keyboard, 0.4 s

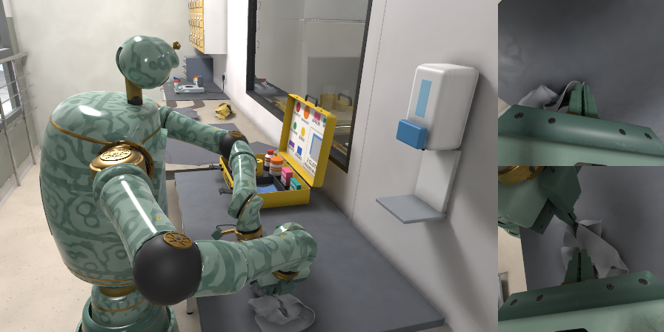R 71 591 680, -13 89 45, 96 -1 29, 3. L 33 632 763, 14 99 -7, 43 0 90, 2. Base. Camera 663, 1 38 93, 100 -3 0

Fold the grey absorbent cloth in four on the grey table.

R> z3 L> d2 r12 w9 k1 e12 l2 x2
